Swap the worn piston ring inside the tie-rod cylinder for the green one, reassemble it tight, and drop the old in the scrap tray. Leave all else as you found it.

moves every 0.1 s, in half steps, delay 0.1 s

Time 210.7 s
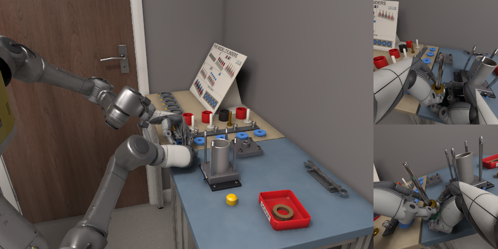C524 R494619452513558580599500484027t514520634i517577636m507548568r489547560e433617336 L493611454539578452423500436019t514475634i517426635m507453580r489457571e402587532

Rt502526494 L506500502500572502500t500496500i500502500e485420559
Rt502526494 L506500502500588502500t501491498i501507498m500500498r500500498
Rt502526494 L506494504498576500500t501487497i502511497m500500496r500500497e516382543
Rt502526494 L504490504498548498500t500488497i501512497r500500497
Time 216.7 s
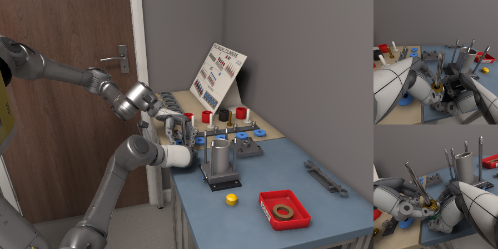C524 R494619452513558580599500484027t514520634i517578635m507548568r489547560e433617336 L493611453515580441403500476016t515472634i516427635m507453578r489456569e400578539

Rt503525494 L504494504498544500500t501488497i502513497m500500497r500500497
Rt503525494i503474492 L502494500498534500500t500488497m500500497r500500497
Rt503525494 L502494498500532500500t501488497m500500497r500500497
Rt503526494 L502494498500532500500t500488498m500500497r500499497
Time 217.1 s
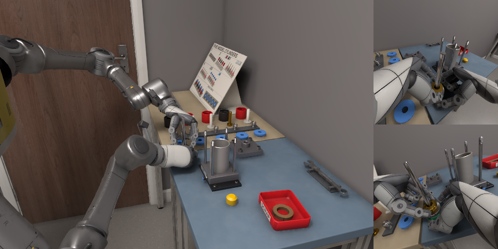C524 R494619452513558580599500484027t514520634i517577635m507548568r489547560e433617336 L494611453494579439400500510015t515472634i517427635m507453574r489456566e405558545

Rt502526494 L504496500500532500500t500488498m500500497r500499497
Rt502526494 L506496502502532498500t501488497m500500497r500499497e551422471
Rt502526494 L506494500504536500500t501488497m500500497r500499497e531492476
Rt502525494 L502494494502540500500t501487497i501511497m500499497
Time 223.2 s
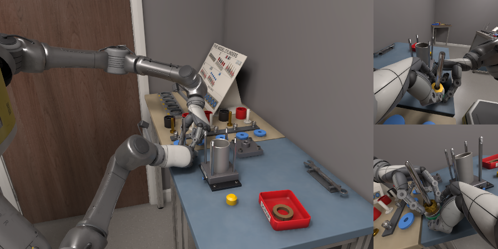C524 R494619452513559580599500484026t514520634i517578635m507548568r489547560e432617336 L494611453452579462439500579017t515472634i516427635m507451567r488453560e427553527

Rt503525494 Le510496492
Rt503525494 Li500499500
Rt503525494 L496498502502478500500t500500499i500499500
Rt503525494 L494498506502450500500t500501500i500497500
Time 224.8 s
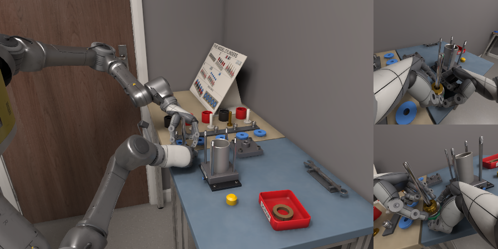C524 R494619452513558580599500484027t514520634i517578635m507548568r489547560e433617336 L494611453494579439400500509026t514479634i516420635m506453579r489456571e406555545

Rt503525494 L496500500500474500500
Rt503525494 L494502498500458500500
Rt503525494 L490502497500430500500e482608463
Rt503525494 L488500497500416498500e497610444
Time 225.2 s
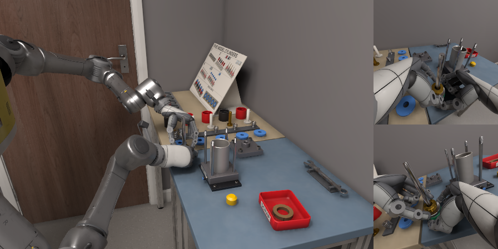C524 R494619452513558580599500484027t514520634i517578635m507548568r489547560e433617336 L493611453508579439401499486026t514479634i516420635m506454580r489456571e401569543

Rt503525494 L492498494500422498500t500499500e515592435
Rt503525494 L494498494500448498500t501496500i500503500e519558447
Rt503525494 L498500494502476500500t501495500i500505500
Lt501495500
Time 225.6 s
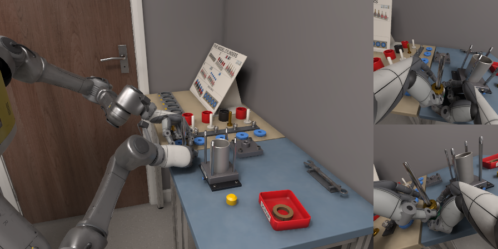C524 R494619452513558580599500484027t514520634i517578635m507548568r489547560e433617336 L493610454539578451421500438025t514478634i516420635m506454580r489456571e401587533

Lt501496500i500505500
L498498500500500500500t501496500i500505500
L498498500500498500500t500501500i500505500
L500500500500516500500t500498499i500502499
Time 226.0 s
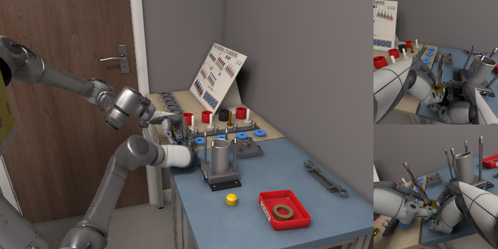C524 R494619452513558580599500484027t514520634i517578635m507548568r489547560e433617336 L493611453540579453424500436018t515473634i516425636m506454580r489456571e402588531

L504500500502546500500t501493498i501506498m500499498r500500499
L506500502502572500500t501487497i501510497m500500496r500500497e485418563
L508500502500588500500t501486497i501512497
L506496504498578500500t501487497m500500497r500500497
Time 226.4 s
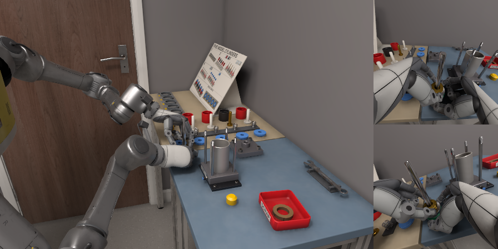C524 R494619452513558580599500484027t514520634i517578635m507548568r489547560e433617336 L493611453524579444408500461017t515472634i517426635m507453578r489456570e400579538

L504496504498552500500t501488498m500500497r500500497
L504496500498536500500t501488498m500500497r500500497
L502496498498530500500t500488498m500500497r500500497
L502496498500530500500t500488497m500500497r500499497
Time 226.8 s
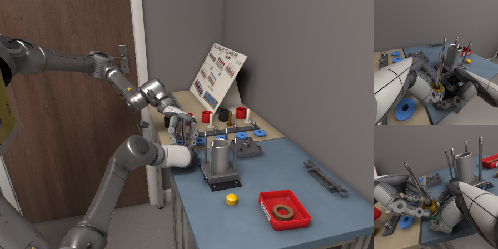C524 R494619452513558580599500484027t514520634i517578635m507548568r489547560e433617336 L494611453498579439400500504016t515472634i516426635m507453574r489456566e404560545

L502496498500530500500t500488497m500500497r500499497e551400483
L504498500502530500500t500488497m500500497r500499497e553402475
L506498502502530500500t500488497m500499497e543436474
L504496498502534500500t500488497r500499498
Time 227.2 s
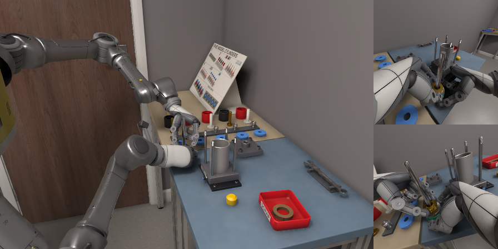C524 R494619452513558580599500484027t514520634i517578635m507548568r489547560e433617336 L494611453484579440403500526016t515472634i516427635m507453570r489455562e412541542

L502496494502540500500t500487497i502511498
L502496494500542500500t500487497m500499499r499499499
L502496494500542502500t500487497
L504496494502550502500t500487497
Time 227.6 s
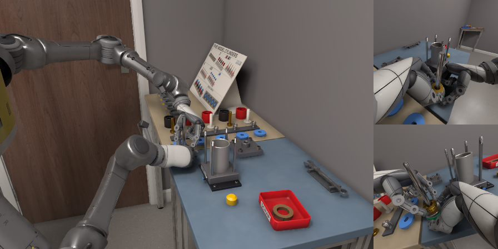C524 R494619452513559580599500484027t514520634i517578635m507548568r489547560e433617336 L494611453469579447414501551017t515473634i516427635m507452568r489454561e417546538

L504498492500558500500t500488497i501510497
L502496492500546500500t500495499i501504499e549522441
L498496494500524502500t500499500i500499500e526504467
Lt500500499
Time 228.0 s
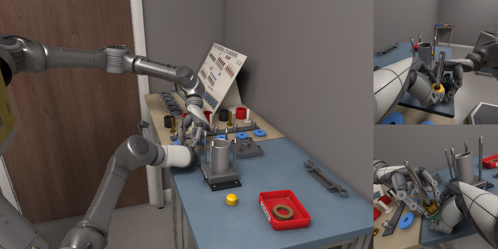C524 R494619452513558580599500484027t514520634i517578635m507548568r489547560e433617336 L495611453453579461437501578018t515474634i516428635m507451568r488454560e426553527

Lt500501500i500499500
L498500502500482500500i500499500
L496500506502452500500t500501500i500498500
L492500506500442500500t499503500i500496500
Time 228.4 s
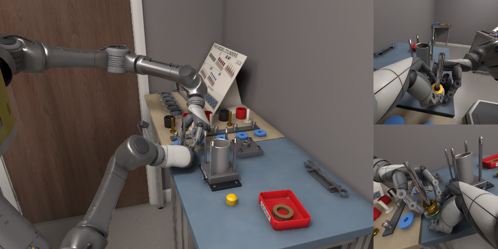C524 R494619452513558580599500484027t514520634i517578635m507548568r489547560e433617336 L495611452453579460436500576021t514476634i516426635m507451568r488454560e426553528

L490498504498450498500e462462544
L494498502500456498500i500497500m500501505r501502504e474450531
L496500502502458500500m500501506r501501506
L494500502500460500500t500499500m500500506r500501506
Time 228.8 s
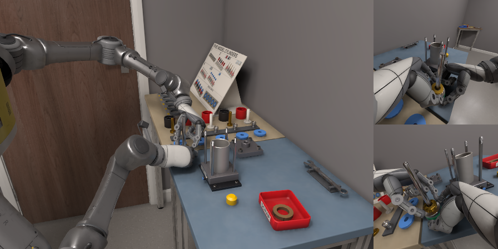C524 R494619452513558580599500484027t514520634i517578635m507548568r489547560e433617336 L495611453471579446412500547026t514479634i516422635m507452569r489454561e417544538

Re500500500 L494498502498466500500t500499500i500499500m500500507r500501506e491464510
L490496495498476500500m500500506r500501505
L488500495498478500500m500500502
L494500498500476498500m500500502r500500502
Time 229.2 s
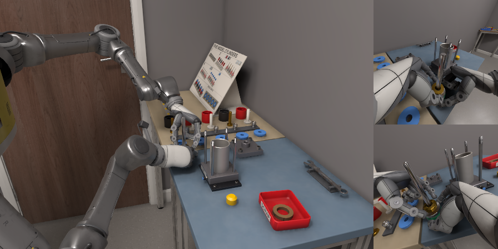C524 R494619452513558580599500484027t514520634i517578635m507548568r489547560e433617336 L494611453485579441403499524025t514478634i516420635m507453578r489456569e414537541

L496502500500474498500
L496500500500476498500
L496500500500476500500m500500501
L496500498498476500500
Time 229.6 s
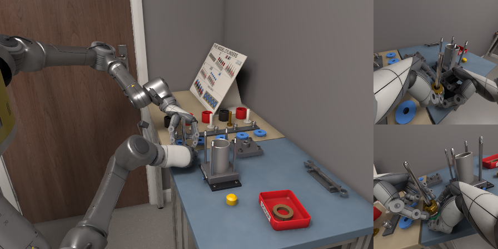C524 R494619452513558580599500484027t514520634i517578635m507548568r489547560e433617336 L494611453496579439400500507025t514478634i516420635m507453579r489456571e406554545

L496500498498474498500e484550495
L494502496500454500500
L490502497502426500500
L490498497500418498500
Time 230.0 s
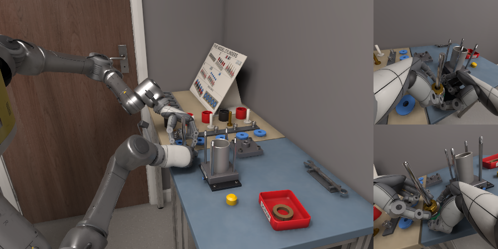C524 R494619452513558580599500484027t514520634i517578635m507548568r489547560e433617336 L493611453510579439402499483025t514478634i516420635m507453580r489456571e401566544

L492496496500426498500t500499500e519582439
L494500494500454500500t501495500i500504500e524544455
L498500494502482500500
L498502498502494500500t501495500i500504500
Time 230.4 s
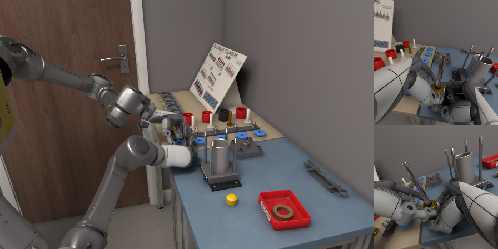C524 R494619452513558580599500484027t514520634i517578635m507548568r489547560e433617336 L493610454539578451422500437024t514477634i516420635m507453580r489456571e402584534

Lt501496500i500504500
Lt500501500i500504500
L500498498i500505500
L502500500500522500500t500497500i500502500
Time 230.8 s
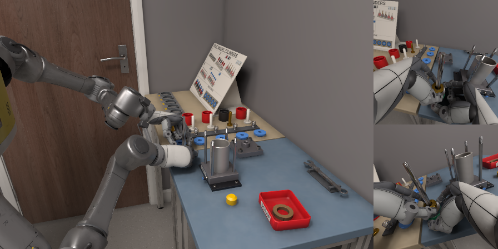C524 R494619452513558580599500484027t514520634i517578635m507548568r489547560e433617336 L493611454540579453424500435018t515473634i516425635m507453580r489456571e403585533

L506500500500552500500t501491498i501506498m500500499r500500499
L506500502500576502500t501486497i501510497m500500496r500500497e485410561
L506498502500588500500t501486497i502513497
L506494504498570500500t501487497r500500497
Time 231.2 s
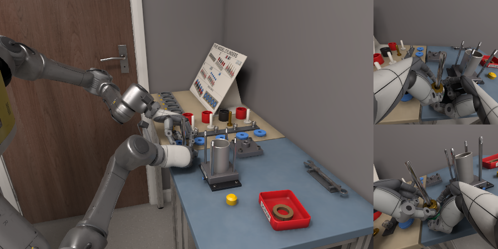C524 R494619452513559580599500484027t514520634i517578635m507548568r489547560e433617336 L493611453522579443407500464017t515472634i516426635m507453578r489456570e401575540

L504494504498540500500t501488497m500500497r500500497
L502494500498524498500t501488497m500500497r500500497
L500494500500518498500t501488497m500500497r500500497
L500496498500518500500t501487497m500500497r500499497
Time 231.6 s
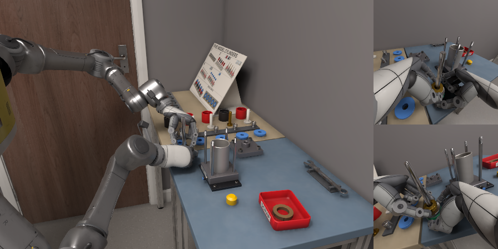C524 R494619452513558580599500484027t514520634i517578635m507548568r489547560e433617336 L494611453500579438400500500017t515472634i517426635m507453574r489456566e404559545

L502496498500518500500t501488497m500500497r500499497
L502496498500518500500t501488497m500500497r500499497
L500496498500518500500t501488497m500500497
L500496496500520500500t501487497m500499498r500499498e537424484
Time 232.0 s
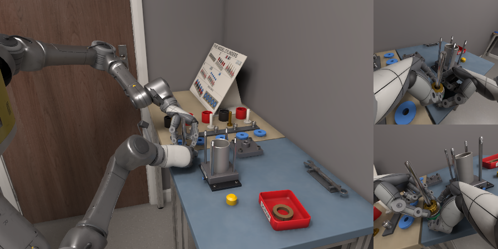C524 R494619452513559580599500484027t514520634i517578635m507548568r489547560e433617336 L494611453492579439401500513017t515472634i516426635m507453570r489455562e408550544

L502496498502520500500t501488497m500499498
Re502500502 L502498500502518502500t501488498r500498499e546412468
L504496500502518500500t501488497
L504496496502524498500t501487497
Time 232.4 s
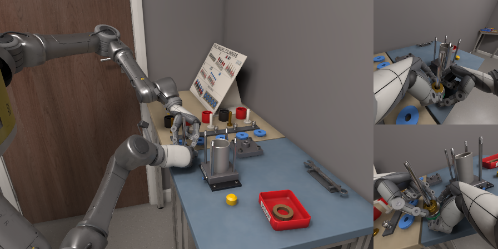C524 R494619452513559580599500484027t514520634i517578635m507548568r489547560e433617336 L494611453483578440404500527017t515472634i517426635m507452568r489454560e416534540

L500496494502532500500t501486497i501510497
L498496496500536502500t501485497
L500496496500536500500t501485497
L502496494500536500500t501486497i502511497
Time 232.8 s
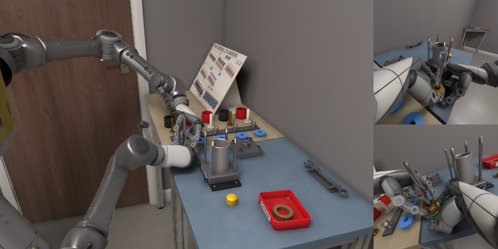C524 R494619452513559580599500484026t514520634i517578635m507548568r489547560e433617336 L494611453472579445411500546018t515473634i516427635m507452568r489453560e417542538

L502496494500544500500t501487497
L504496494500556502500t501486497e555536435
L502496494500548502500t501486497
Lt501486497
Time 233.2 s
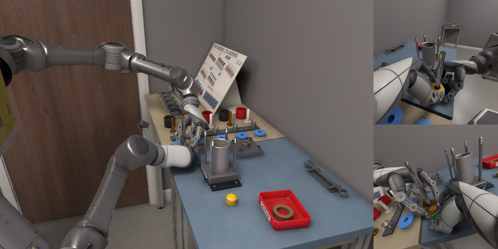C524 R494619452513559580599500484026t514521634i517578635m507548568r489547560e433617336 L495611453456579457431500572017t515473634i516427635m507452568r489453560e424551530

L496496498500506500500t501486497
Lt501486497
Lt501486497
Lt500491498i501508498
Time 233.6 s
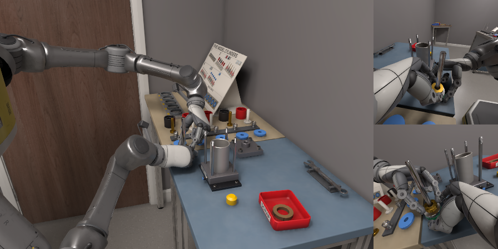C524 R494619452513558580599500484026t514520634i517578635m507548568r489547560e433617336 L494611453451579462439500579017t515473634i516427635m507452568r489453560e427552527

L498496500500502500500t500497500i500502500
Lt500501500i500499500
L498498500500502500500
L498498500500496500500t500501500i501499500
L496500502502470500500i500499500
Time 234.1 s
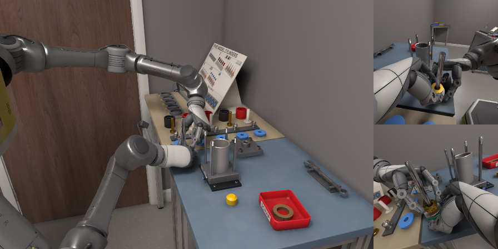C524 R494619452513558580599500484026t514520634i517578635m507548568r489547560e433617336 L494611453451579462440501580020t514475635i516425635m507452568r489453560e427552526

L494500506502446500500t500503500i500497500
L492498506500446500500t500503499e455464552
L492498502498454498500t499504499m500501502r500501502e468454538
L494500500500458498500t500502500i500499500m500501506r500502505e479446525
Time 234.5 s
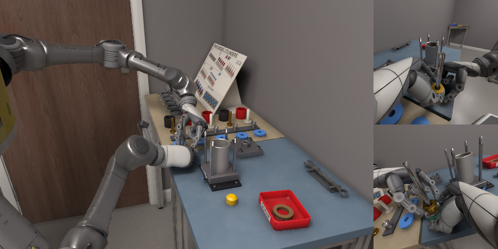C524 R494619452513559580599500484026t514521634i517578635m507548568r489547560e433617336 L494611453464579450419499559024t514477634i516423635m507452568r489453560e420547535

L496500502500458500500i500499500m500502508r500501505
L492500496498464500500i500499500m500501508r500501506e496444506
Re502500502 L488498495498472500500t500499500i500499500m500500506r500501505e469534524
L490498499500476500500m500499504r500501505e450596533
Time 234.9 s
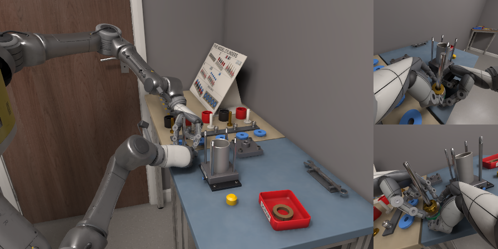C524 R494619452513558580599500484026t514520634i517578635m507548568r489547560e433617336 L494611453480579442405500532025t514479634i516421635m507454575r489455566e417534539

L496500508500474498500m500499503r500501504e455596522
L498500502500476498500r500501502e463582512
L496500498500476498500
L496500498498476500500
